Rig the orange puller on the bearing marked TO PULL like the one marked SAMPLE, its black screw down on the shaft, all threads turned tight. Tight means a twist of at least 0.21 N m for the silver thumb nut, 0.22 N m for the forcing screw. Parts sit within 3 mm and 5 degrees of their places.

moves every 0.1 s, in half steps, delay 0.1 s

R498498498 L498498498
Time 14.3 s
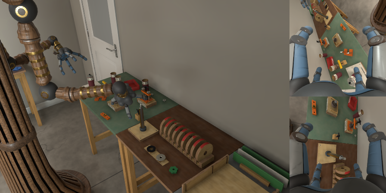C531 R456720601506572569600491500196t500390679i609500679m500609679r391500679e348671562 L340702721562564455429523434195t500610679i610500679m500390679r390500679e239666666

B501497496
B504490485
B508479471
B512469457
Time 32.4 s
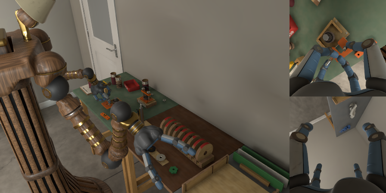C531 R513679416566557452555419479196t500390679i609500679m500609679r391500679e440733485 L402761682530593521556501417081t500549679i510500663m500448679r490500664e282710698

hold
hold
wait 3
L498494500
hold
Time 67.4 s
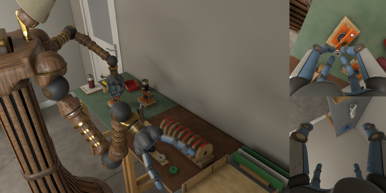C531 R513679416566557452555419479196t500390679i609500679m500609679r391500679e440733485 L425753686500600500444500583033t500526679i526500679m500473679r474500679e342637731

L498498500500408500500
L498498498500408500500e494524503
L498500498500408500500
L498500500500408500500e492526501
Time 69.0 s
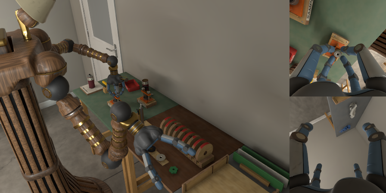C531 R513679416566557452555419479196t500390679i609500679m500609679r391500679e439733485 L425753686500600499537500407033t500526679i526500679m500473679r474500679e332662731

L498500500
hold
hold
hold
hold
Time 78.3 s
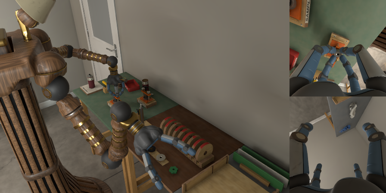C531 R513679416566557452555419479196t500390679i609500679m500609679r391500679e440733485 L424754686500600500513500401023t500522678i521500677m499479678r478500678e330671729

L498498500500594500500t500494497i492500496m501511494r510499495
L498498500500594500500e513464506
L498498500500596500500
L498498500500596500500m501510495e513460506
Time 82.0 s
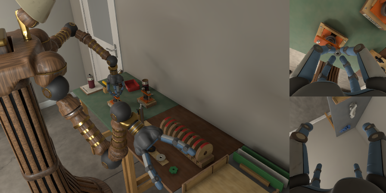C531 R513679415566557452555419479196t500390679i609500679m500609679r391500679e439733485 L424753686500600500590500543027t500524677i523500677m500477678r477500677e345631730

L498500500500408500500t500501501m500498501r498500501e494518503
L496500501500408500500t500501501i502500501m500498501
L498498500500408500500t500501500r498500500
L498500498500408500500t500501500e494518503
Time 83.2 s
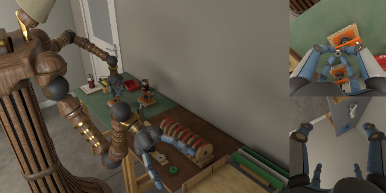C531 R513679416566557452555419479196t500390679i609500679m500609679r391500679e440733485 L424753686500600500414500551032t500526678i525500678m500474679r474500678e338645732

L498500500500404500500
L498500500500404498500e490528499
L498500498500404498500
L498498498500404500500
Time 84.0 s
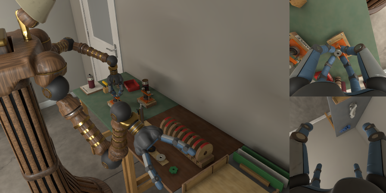C531 R513679416566557452555419479196t500390679i609500679m500609679r391500679e439733485 L424753686500600500442500418032t500526678i525500678m500474679r474500678e333659731

L498498500500404500500e493538493
L498500498500404500500
L498502498500404498500e493538491
L498504500502412498500
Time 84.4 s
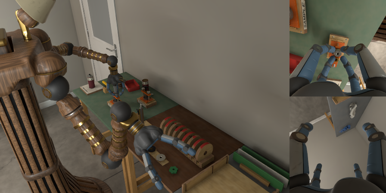C531 R513679416566557452555419479196t500390679i609500679m500609679r391500679e439733485 L424753686500600500513500401032t500526678i525500678m500474679r474500678e331668729

L498502500502446500500
L498500498500482500500
hold
hold
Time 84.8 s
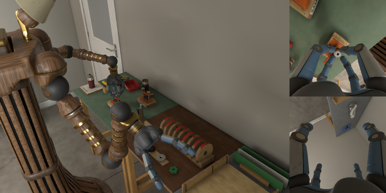C531 R513679416566557452555419479196t500390679i609500679m500609679r391500679e440733485 L424754686500600500545500411032t500526678i525500678m500474679r474500678e329673728

L498500500t500498501i498500501m500503500r502500501
Lt500496501i496500501m500505500r504500501
L498498500500502500500t500495500i495500500m500505500r505500500
L498498500500504500500t500498499i497500499m500503499r503500499
L498498500500508500500t500496497i493500496m500507496r506500496
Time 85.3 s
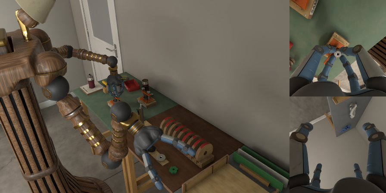C531 R513679416566557452555419479196t500390679i609500679m500609679r391500679e440733485 L424754686500600500544500410026t500523679i522500680m500477680r477500679e329673728

L498498500500518500500t500493496i489500494m500511494r510500494
L498498498500548500500m501510495r510500495e509474507
L498498498500580500500t500493497
L498498498500592500500t500493497i490500495m502510495
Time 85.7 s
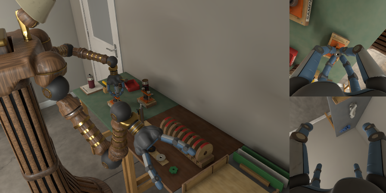C531 R513679416566557452555419479196t500390679i609500679m500609679r391500679e439733485 L424754686500600500509500400023t500522678i521500678m499479678r478500678e330668729

L498496500500594500500m502511495e515460508
L498498500500596500500i490501495
L498498500500596500500t500493496r510499495e517460506
L498496500500594500500
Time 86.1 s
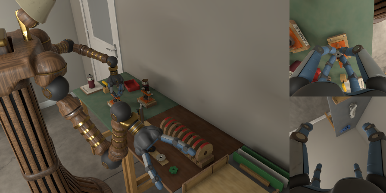C531 R513679416566557452555419479196t500390679i609500679m500609679r391500679e440733485 L425754686500600500440500420023t500522678i521500678m499479678r478500678e333660731

L498498500500594500500
L498498500500594500500e518468502
L498498500500596500500
L498498500500596500500
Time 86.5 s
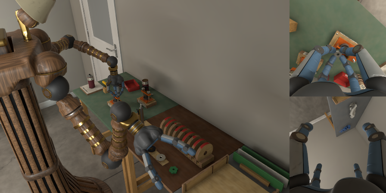C531 R513679416566557452555419479196t500390679i609500679m500609679r391500679e440733485 L425754686500600500404500472023t500522678i521500678m499479678r478500678e335654732

L498498500500594500500e518472500
L498498500500594500500
L498498500500596500500e516470500
L498498500500596500500
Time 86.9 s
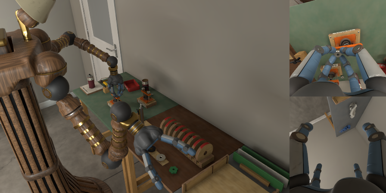C531 R513679416566557452555419479196t500390679i609500679m500609679r391500679e439733485 L424754686500600500410500544023t500522678i521500678m499479678r478500678e337648732

L498498500500594500500
L498498500500594500500e518476500
L498498500500594500500
L498498500502596500500e516476498
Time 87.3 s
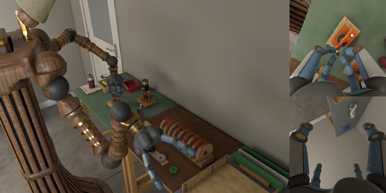C531 R513679416566557452555419479196t500390679i609500679m500609679r391500679e439733485 L424754686500600500463500593023t500522678i521500678m500479678r478500678e340642732

L498498500500596500500i489502495r509499496
L498498500500594500500e518478496
L498498500500594498500
L498498500500596498500e514476496
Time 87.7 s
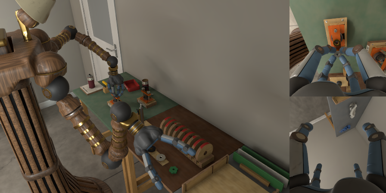C531 R513680416566557452555419479196t500390679i609500679m500609679r391500679e440733485 L424754686500600500535500594023t500522678i521501679m500479678r478500678e343637731

L498498500500596500500
L500498500500594500500
L500498498500594500500
L498498498500594498500e515482494
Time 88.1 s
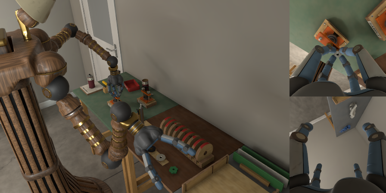C531 R513679416566557452555419479196t500390679i609500679m500609679r391500679e439733485 L424754686500600500589501546023t500522678i521501679m500479679r478500678e345632730

L498498498500596498500
L498498498500578500500
L498498498500538500500
L498498500
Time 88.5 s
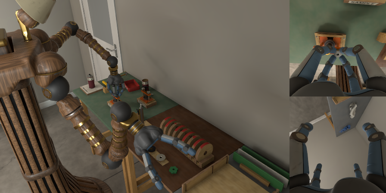C531 R513679416566557452555419479196t500390679i609500679m500609679r391500679e440733485 L424754686500600500599500486023t500522678i521501679m500479678r478500678e347629730

hold
hold
L498496500t500496498i494500497m501506497r505500498
L498494500500494500500t500499500i499500500m500501500r501500500
L498492498500460500500t500501500i501500500m500499500r499500500e502502500
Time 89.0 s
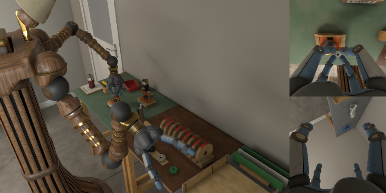C531 R513679416566557452555419479196t500390679i609500679m500609679r391500679e440733484 L424754686500600500599500485024t500522678i521501679m500479679r478500679e347629730

L498492498500424500500t500501500i501500500m500499500r499500500e496506502
L498494498500410500500t500502499i502500499m500498499r498500499e496512502
L498498500500408500500t500502500
L498500500500408500500
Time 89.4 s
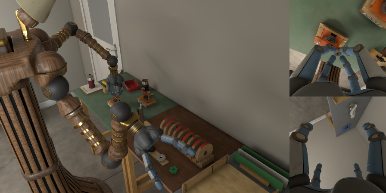C531 R513680415566557452555419479196t500390679i609500679m500609679r391500679e439733485 L424753686500600500587500549028t500524678i523501678m500476678r476499678e345631730

L498500500500408500500t500501500i503499500m500498500e494516503
L498500500502408500500r499500501
L498498500502410500500t500501501
L498498498500410500500t500501501m500499501r499501501e492520503
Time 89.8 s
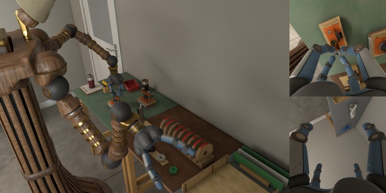C531 R513679416566557452555419479196t500390679i609500679m500609679r391500679e439733485 L424753686500600500542500591030t500525678i526500678m500475678r475499679e344633731

L498500498500408500500
L498500498500408500500e492522503
L498498500500408500500
L498500500500408500500e492522501
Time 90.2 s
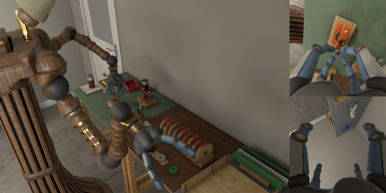C531 R513679416566557452555419479196t500390679i609500679m500609679r391500679e439732485 L424753686500600500473500596032t500526679i526500678m500474679r474500679e341638731

L498500500500408500500
L498498500500408500500e492524501
L498498498500408500500
L498500498500408500500e492524501
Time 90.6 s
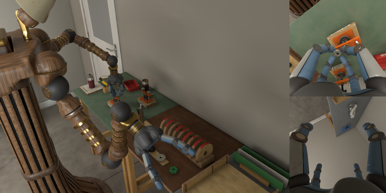C531 R513679416566557452555419479196t500390679i609500679m500609679r391500679e439733485 L424753686500600500412500547032t500526679i526500678m500474679r474500679e338645732

L498500500500406500500
L498500500500404500500
L498498500500404500500e492528499
L498498498500404500500
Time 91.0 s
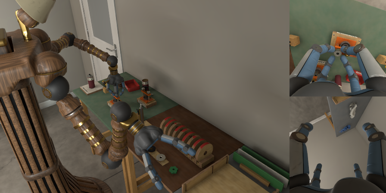C531 R513679416566557452555419479196t500390679i609500679m500609679r391500679e439733485 L424753686500600500401500485032t500526679i526500678m500474679r474500679e336650732

L498498498502404500500e496532497
L498500498500404500500e494532497
L498500500500404498500
L498500500500404500500e491538495
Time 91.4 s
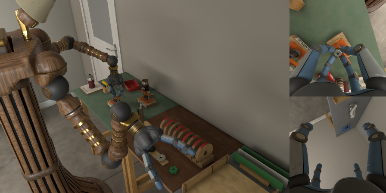C531 R513680416566557452555419479196t500390679i609500679m500609679r391500679e439733485 L424753686500600500438500422032t500526679i526500678m500474679r474500679e334656731

L498498500500404500500
L498500500500404500500e493532495
L498504498500404500500
L498504500502406500500
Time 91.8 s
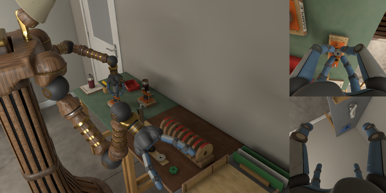C531 R513679416566557452555419479196t500390679i609500679m500609679r391500679e440733485 L424753686500600500508500400032t500526679i526500678m500474679r474500679e331664730

L498504500502434500500e497530492
L498502498500474500500
hold
hold
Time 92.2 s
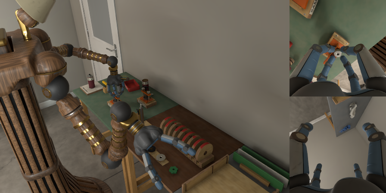C531 R513679416566557452555419479196t500390679i609500679m500609679r391500679e439733485 L424754686500600500545500411032t500526679i526500678m500474679r474500679e330671729

Lt500498500m500502500r502500500
Lt500495500i496500501m500505500r506500500
L498498500500502500500t500495500
L498498500500504500500i495500500
L498498500500508500500t500498499i497500498m500504498r504500498
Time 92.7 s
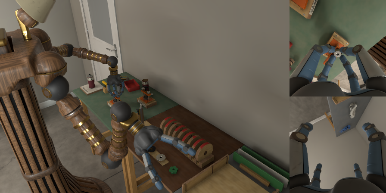C531 R513679416566557452555419479196t500390679i609500679m500609679r391500679e439733485 L424754686500600500544500410025t500522680i523500680m500477680r478500680e330670729

L498500500500518500500t500495497i494500496m500508495r508500495
L498500498500548498500i495500497m500507496r507499496e509478505
L498498498500580498500t500495497i495500497m500508496r508499496
L498498500500592500500t500494497i494501497m500510496r509499496
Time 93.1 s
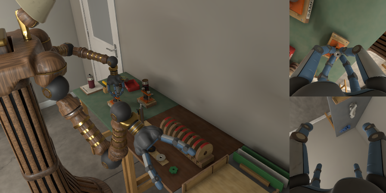C531 R513679416566557452555419479196t500390679i609500679m500609679r391500679e439733485 L424754686500600500518500402023t500521679i522500678m500478679r479501679e331666730

L498498500500594500500i492501496m501511495r510499495e517462506
L498498500500596500500t500493496i491500495m501512494r512499494
L498498500500596500500e517466504
L498498498500594500500i492500496m500511494r511499494
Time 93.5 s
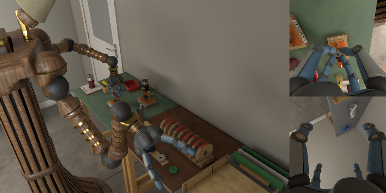C531 R513679416566557452555419479196t500390679i609500679m500609679r391500679e439733485 L424754686500600500455500411022t500521678i522500678m500479679r479500679e333660731

L498498498500594500500e515464504
L498496498500596500500
L498496500500596500500
L498498498498594500500e516472500
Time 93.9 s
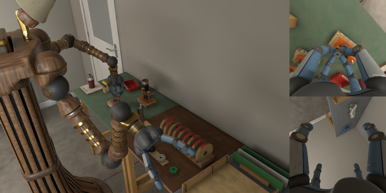C531 R513679416566557452555419479196t500390679i609500679m500609679r391500679e439733485 L424754686500600501404500473022t500521678i522500678m500479678r479500678e336651732

L498498498500594500500
L498498500500596500500e516472500
L498496500500596500500
L498496500500594500500e518474498
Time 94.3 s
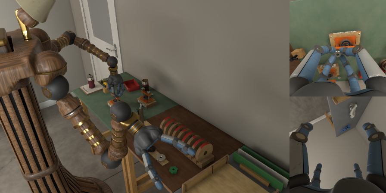C531 R513679416566557452555419479196t500390679i609500679m500609679r391500679e439733485 L424754686500600500407500536022t500521678i522500678m500479678r479500678e339646732

L498498498500594500500
L498498498500594500500e516476498
L498496500500596500500
L498498500500596500500e514474498
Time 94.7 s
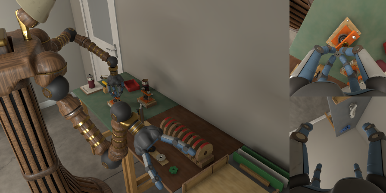C531 R513679416566557452555419479196t500390679i609500679m500609679r391500679e439733485 L424754686500600500455500589022t500521678i522500678m500479678r479501678e341640731

L498498498500594500500
L498498500500594500500
L498496500500596500500e514480496
L498498500500596500500
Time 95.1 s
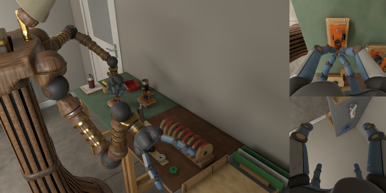C531 R513679416566557452555419479196t500390679i609500679m500609679r391500679e439733485 L424754686500600500535500594022t500521678i522500678m500479678r479501678e344634731

L498498500500594500500e514482496
L498498500500594500500
L498498500500594498500e510482497
L498496500500596498500m501512494
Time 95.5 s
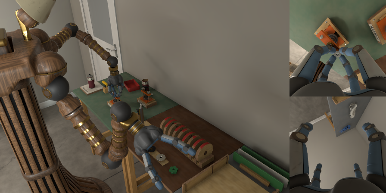C531 R513679415566557452555419479196t500390679i609500679m500609679r391500679e440733485 L424754686499600500584500554022t500521678i522499678m500479678r479501678e346631730

L498498500500596500500i493503497m502512494
L498498500500576500500i493506497m505512494r511495495e512488496
L498498500500538500500t500493497m507512494r510493495
Li492506496m509512494r510492495
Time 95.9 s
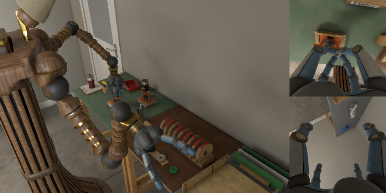C531 R513679415566557452555419479196t500390679i609500679m500609679r391500679e439733485 L424754686500600500599500489022t500520678i522497678m495479678r480504678e348627729

L498498502
Li491507495r509493495
L498498502t500496498i495504498m504507497r505497498
L498496502t500499500i499500500m500501500r501500500
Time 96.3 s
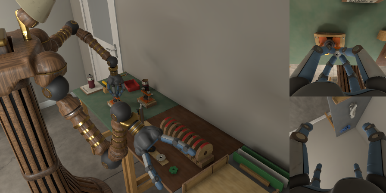C531 R513680415566557452555419479196t500390679i609500679m500609679r391500679e439733485 L424754685500600500599500485022t500520678i523498678m497479678r481501678e348627729

L498494502500484500500t500501500i501500500m499499500r499501500
L497492504500446498500t500502500i501500500m500499500r499500500
L497490504500418498500t500502499i502500499m500498499r498500499e486508504
L494494501500410500500t500503500i503500500m500498499r498500499e492508503
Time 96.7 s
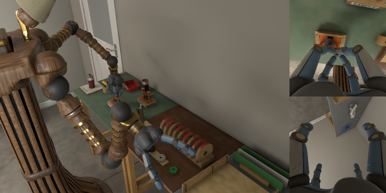C531 R513680415566557452555419479196t500390679i609500679m500609679r391500679e439733485 L425753686500600500600500504025t500522678i524498679m496477679r479502679e347628730

L496498499500410500500t500505500i504500500m501496500r495500500
L500500498500410500500i503501501m502496501r495499501e498518502
L500500500500410500500m503497501
L498500500500410500500i501502500r498499500e496518502
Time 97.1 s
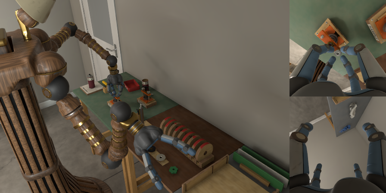C531 R513679416566557452555419479196t500390679i609500679m500609679r391500679e439733485 L424753686501600500574500567033t500527678i527498679m497473679r474502678e345630730

L496502499498410500500t500501501
L496508499498410500500r499499500e494526503
L498510500500428500500
L500506500500464500500
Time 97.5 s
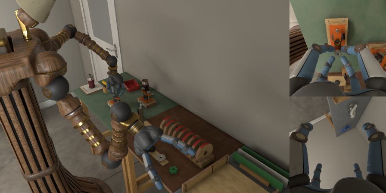C531 R513679416566557452555419479196t500390679i609500679m500609679r391500679e439733485 L424754686500600499513501599036t500528679i528500679m499472679r472501678e342635731

hold
hold
hold
L496498499502502500500t500494500i496500501m501506500r504500501
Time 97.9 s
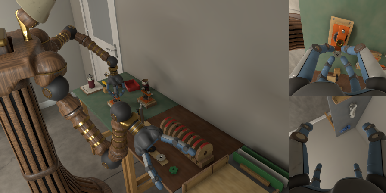C531 R513679416566557452555419479196t500390679i609500679m500609679r391500679e439733485 L424755686500600499497501600036t500528679i528500679m499472679r472500678e342637731

L496500497t500489500i490500501m501511500r510500501
L498500496502502502500t500491500i488500500m500508500r511500500
Lt500493497i490500495m500510495r510500495
L498500498500502500500t500485489i480500486m500522485r521500485
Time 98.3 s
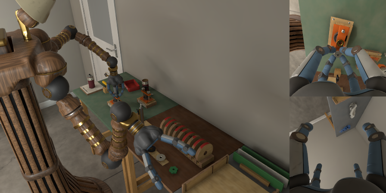C531 R513679416566557452555419479196t500390679i609500679m500609679r391500679e439733485 L424754686500600501498499600023t500521680i521500680m500479680r478500680e343636731

L498500498498504500500t500477483i470500477m500533476r532500476
L498496498500514500500t500482489i477500485m500526484r525500484
L498494500500526500500t500484491i479500487m500524486r523500486
L498494500500530500500t500481489i476501484m500527482r526499483
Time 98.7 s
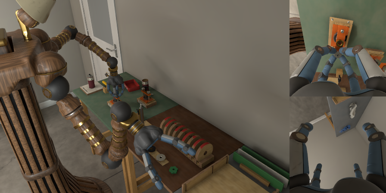C531 R513679416566557452555419479196t500390679i609500679m500609679r391500679e439733485 L424755686500600501506499600021t500520678i520499677m500480678r479501678e344636731

L500496500500530498500t500479487i473502482m501531479r530498480
L500496500500530498500t500476485i470503479m503534476r534497477e510490497
L500496500500530500500i471503480m503533477
L500496500500530500500i471504480
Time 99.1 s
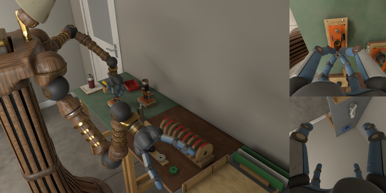C531 R513679416566557452555419479196t500390679i609500679m500609679r391500679e440733485 L424755686500600500528500596021t500520678i519498677m498480678r479502678e344635731

L500496500500532500500m504533477
L500496500500532500500
L500496500502530500500i472506481m505533477r534495477
L500496500502522500500i471508480m506534476r533493477
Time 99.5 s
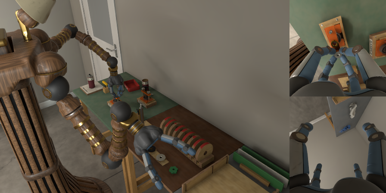C531 R513679416566557452555419479196t500390679i609500679m500609679r391500679e440733485 L424755686500600500549500587021t500520678i519496677m497480678r479504678e345634731

L498496500500516500500
L498496500500512500500i471510480m507533477r532490478
L500496500500510500500
L500496500500512500500i471512480m508533476r532489477e506494499
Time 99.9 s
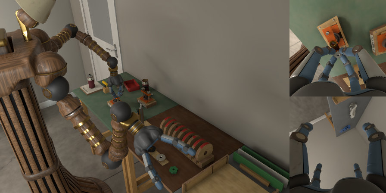C531 R513679416566557452555419479196t500390679i609500679m500609679r391500679e440733484 L424755686500600501559500581020t500520678i519495677m496480678r479505678e345633730

L500496500500514498500
L500496500500520498500i471514480m510533476r533488477
L498496500500528500500t499476485r532487478
L498496500500530500500
